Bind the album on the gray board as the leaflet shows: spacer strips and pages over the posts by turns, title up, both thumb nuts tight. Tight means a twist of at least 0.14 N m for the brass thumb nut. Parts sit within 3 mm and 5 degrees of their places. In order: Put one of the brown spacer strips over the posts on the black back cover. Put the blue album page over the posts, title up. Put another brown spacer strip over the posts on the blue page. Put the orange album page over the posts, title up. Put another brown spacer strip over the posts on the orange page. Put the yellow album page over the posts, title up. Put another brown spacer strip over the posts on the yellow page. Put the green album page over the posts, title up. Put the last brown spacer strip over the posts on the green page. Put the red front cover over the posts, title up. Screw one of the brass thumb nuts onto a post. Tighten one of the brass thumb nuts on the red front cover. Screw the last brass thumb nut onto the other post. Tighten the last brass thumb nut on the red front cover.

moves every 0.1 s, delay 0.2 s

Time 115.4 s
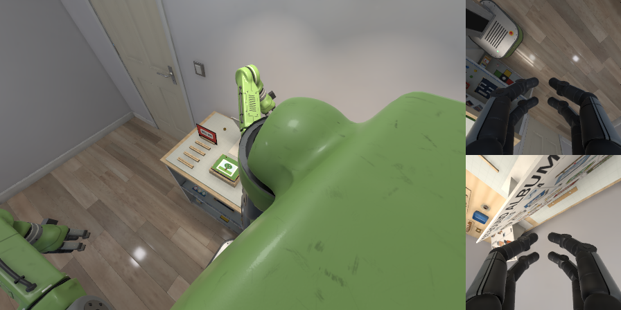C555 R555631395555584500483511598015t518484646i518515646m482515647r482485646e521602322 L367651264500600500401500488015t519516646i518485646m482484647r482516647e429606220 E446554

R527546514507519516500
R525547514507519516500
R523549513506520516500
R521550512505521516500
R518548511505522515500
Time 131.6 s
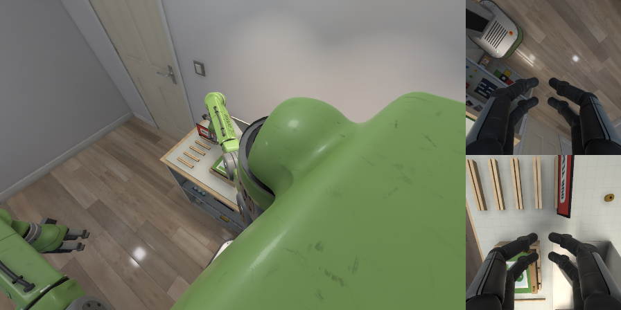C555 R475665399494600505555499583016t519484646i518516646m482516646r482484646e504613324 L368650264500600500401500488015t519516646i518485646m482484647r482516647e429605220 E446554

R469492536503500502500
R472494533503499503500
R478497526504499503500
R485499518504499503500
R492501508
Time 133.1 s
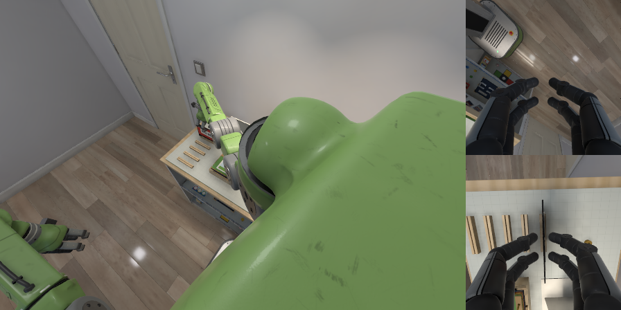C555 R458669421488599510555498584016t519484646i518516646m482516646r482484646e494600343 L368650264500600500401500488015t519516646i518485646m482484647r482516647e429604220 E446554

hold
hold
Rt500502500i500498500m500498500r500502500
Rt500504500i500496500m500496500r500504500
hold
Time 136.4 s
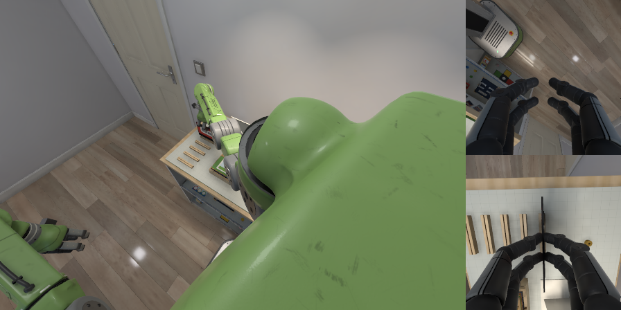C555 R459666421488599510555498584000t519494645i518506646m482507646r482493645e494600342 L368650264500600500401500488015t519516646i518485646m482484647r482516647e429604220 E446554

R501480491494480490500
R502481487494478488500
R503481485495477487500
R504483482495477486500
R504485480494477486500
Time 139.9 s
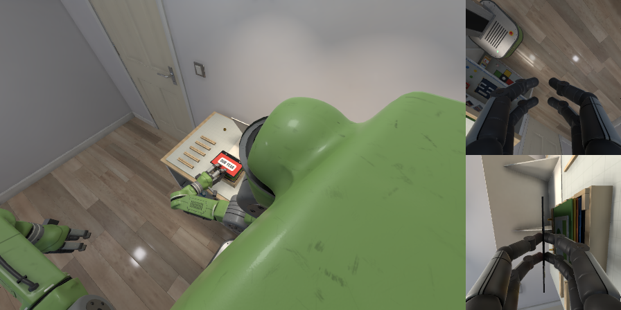C555 R487676351567516573491599487000t519494645i518506646m482507646r482493645e508628282 L367652264500600500401500488015t519516646i518485646m482484647r482516647e429607221 E446554

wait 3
R501500500
hold
R501500500
hold
hold
R502499500496498502500
R502498501493497504500
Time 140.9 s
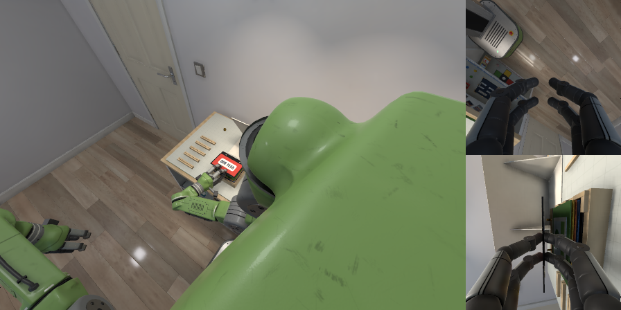C555 R487676351567517573491599486000t519494645i518506646m482507646r482493645e508628282 L367652264500600500401500488015t519516646i518485646m482484647r482516647e429607221 E446554

R502499501495498503500i500471482m500471483
R501501500
R501503499
R500503499
R500503500
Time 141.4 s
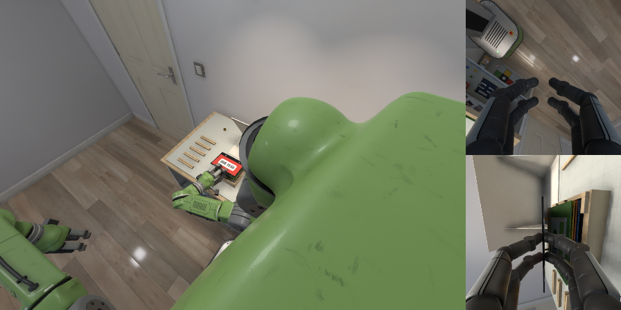C555 R487677352564524573488597479000t519494645i518506646m482507646r482493645e511627281 L367652264500600500401500488015t519516646i518485646m482484647r482516647e428607221 E446554

R501503500
R501502499
R501501499
hold
hold
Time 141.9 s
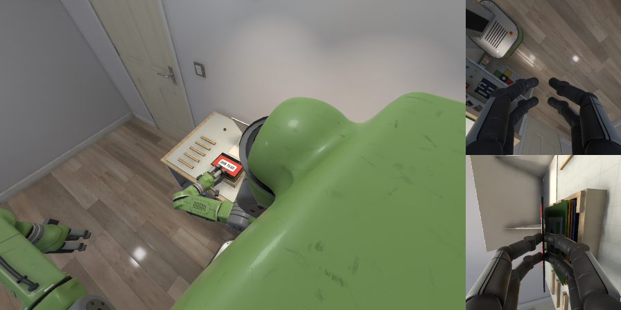C555 R487679351564524573488597479000t519494645i518506646m482507646r482493645e511628281 L367652264500600500401500488015t519516646i518485646m482484647r482516647e429607221 E446554

hold
Lt500503501i500497501m500497501r500503501
Lt500517505i500483505m500483505r500517505
Lt500537505i500462505m500462505r500538505
Lt500547501i500451500m500451500r500550500
Lt500540495i500457495m500457495r500543495
Lt500524494
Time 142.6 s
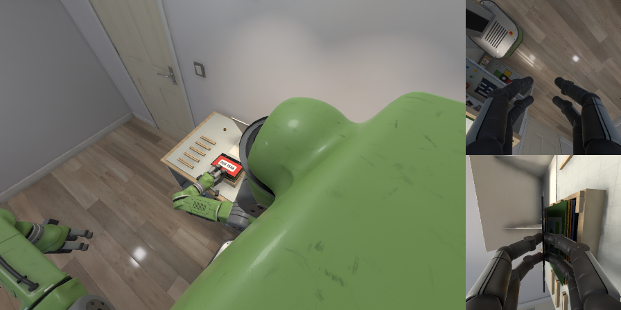C555 R487679351564524573488597479000t519494645i518506646m482507646r482493645e511628281 L367652264500600500401500488065t519541652i518460652m482460652r482540653e429607221 E446554

hold
Lt500504499
hold
hold
hold
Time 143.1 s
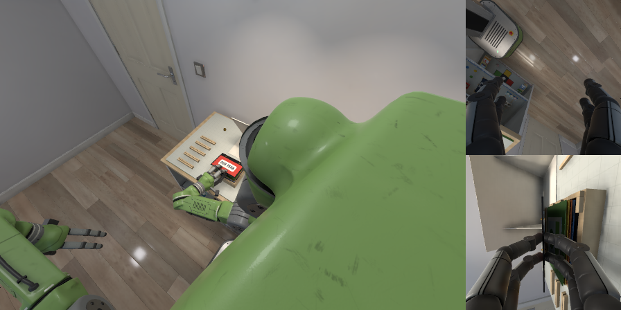C555 R487679351564524573488597479000t519494645i518506646m482507646r482493645e511628281 L367652264500600500401500488126t519574646i518426647m482426647r482574647e429607221 E446554

R501498499t500510495i500484492m500484492r500515492 L499500498500491500500t500491500i500506500m500506500r500494500
R501497499t500501500i500499500m500499500r500501500 L497502496500481500500t500487500i500511500m500511500r500489500
R501497500t500499500i500501500m500501500r500499500 L493504492500470500500i500512500m500512500r500489500
R501497499t500499500i500501500m500502500r500499500 L489506488500462500500t500492500i500511500m500511500r500489500
R499498497496500503500t500498499i500501499m500502499r500499499 L485507485500457500500t500494500i500511500m500511500r500489500
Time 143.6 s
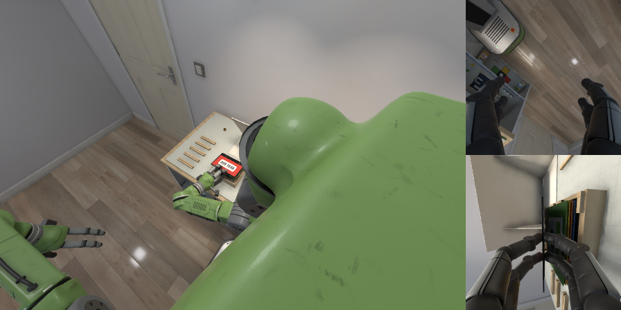C555 R487678351564524573488597479000t519493646i518507646m482508646r482492646e511627281 L366653263500600500405500470113t519564647i518434647m482434647r482566647e428606220 E446554

R497500494491500506500t500498499i500502499m500502499r500498499 L483509484500456501500t500495500i500511500m500511500r500489500
R496501492488500508500t500494500i500506500m500505500r500495500 L481510481500457501500t500495500i500511500m500511500r500489500
R495500490486500509500i500506501r500495501 L480511479500457500500t500494500i500511498m500511498r500489499
R494498488485500509500t500496501m500504501r500496501 L478512479500457500500t500493500i500511494m500511494r500489495
R491495488484501510500 L477513478500457501500t500492500i500512489m500512489r500489490
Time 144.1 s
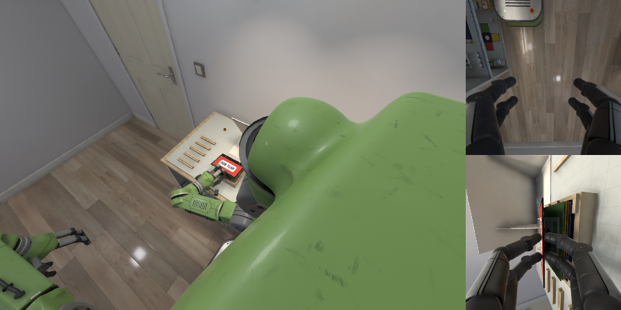C555 R485679349561539569479592466008t519488646i518512646m482512646r482488646e514624279 L357658255501600500454500411088t519555647i518451647m482451647r482550647e423604218 E446554

R486492496484501511500r500498500 L476513477500457501500t500491498i500513486m500513486r500487485
R480490507484502512500i500501500 L475513477500457501500t500491494i500511489m500511489r500489488
R473488516482503514500 L475513477500457501500t500491491i500510494m500510494r500490493e482501495
R467486521481503516500 L475514477499457501500t500491488i500508498m500508498r500492498
R468485522481502518500 L476514478499457501500t500489490r500495500
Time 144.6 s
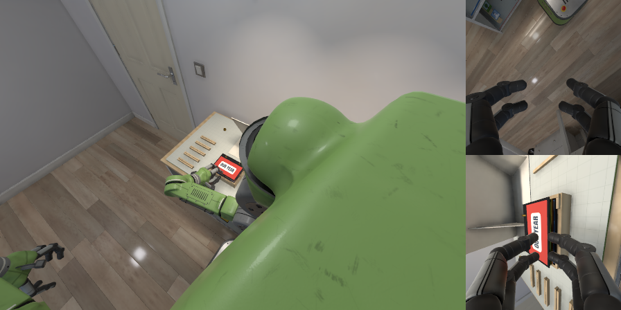C555 R477676347551568552462573443014t519485646i518515647m482515647r482485646e512620282 L344665244501600500531500405055t519541643i518470631m482470631r482530632e414602215 E446554

R474485521481502519500 L477512479500457501500t500490493r500496500
R481486518482502519500 L479511479500457501500t500492497
R487488515483501520500 L480510480500457501500t500503502i500501500m500501500
R492490512484501519500 L482509482500457501500t500499498i500505498m500505498r500495498
R495492510485501517500 L484508483500458501500t500497499i500500501m500500501r500500499
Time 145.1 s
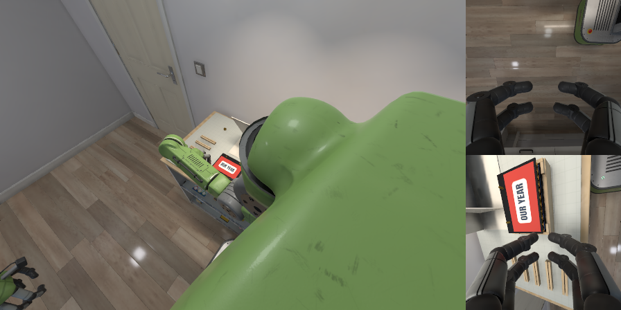C555 R462669357526594522442533426015t519485646i518516647m482515647r482484646e504612292 L332672232501600500590499456033t519527631i518477630m482477630r482523631e404598212 E446554

R496494507488500514500 L486507487500460501500t500495498i500501500m500501500r500498500
R498497504492500511500 L489506490499463501500t500496500i500498501m500498501r500502501
R500499502496500506500 L493503493499470501500
R501499500498500502500 L497501495500478501500
L500500497500488501500i500499500
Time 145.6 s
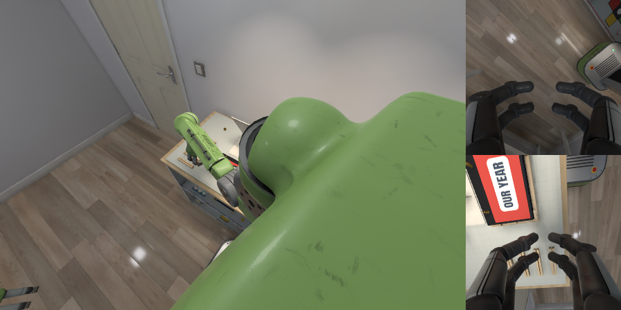C555 R459666360501600501437501423015t519485646i518516647m482515647r482484646e505609298 L324676225501600500596499527029t519524631i518478631m482478631r482522630e397594210 E446554

hold
hold
hold
hold
hold
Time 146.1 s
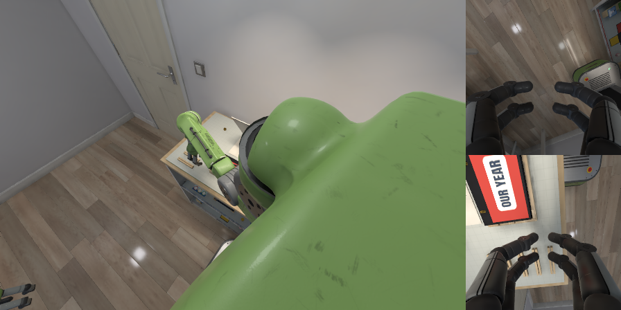C555 R459666360500600500437500423015t519485646i518516647m482515647r482484646e504609298 L323677224500600500591500541030t519523631i518477631m482478631r482523631e396594210 E446554

L502499500
hold
hold
L502499500
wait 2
B500501499
B501502495
B502504490
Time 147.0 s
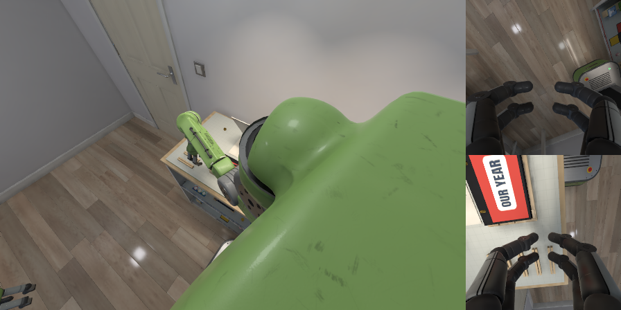C555 R459666360500600500437500423015t519485646i518516647m482515647r482484646e504609298 L323677224500600500591500541030t519523631i518477631m482478631r482523631e397595210 E446554

B503507484
B505510478
B506513472
B507515468
B508517463
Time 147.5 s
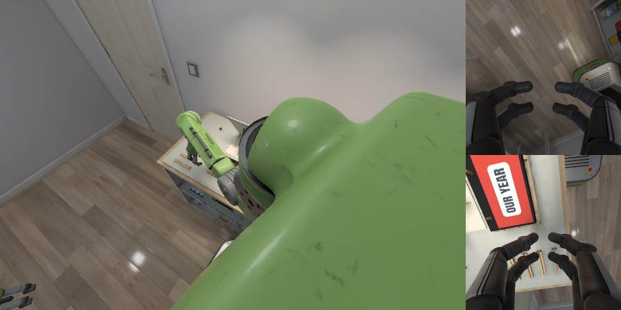C555 R458666360500600500437500423015t519485646i518516647m482515647r482484646e504609298 L323676224500600500591500541030t519523631i518477631m482478631r482523631e396595210 E446554

B509519457
B510521452
B511523448
B513525443
B514527439
